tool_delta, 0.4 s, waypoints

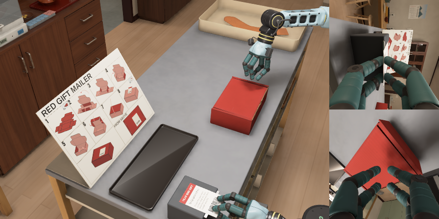R 338 787 1146, -25 92 -30, 89 34 30, 11, tips 19 -14 131, 19 14 131, -19 14 131, -19 -14 131. L 145 847 584, -87 14 47, -12 -99 7, 0, tips 19 6 131, 19 -6 131, -19 -6 130, -19 6 131. Base. Camera 1764, -1 64 77, 100 1 0

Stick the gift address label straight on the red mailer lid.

R538491490531487432501t500500500i500500500m500500500r500500500 L499515497500500500501t500488493i500520488m500516490r500480488 B500500500
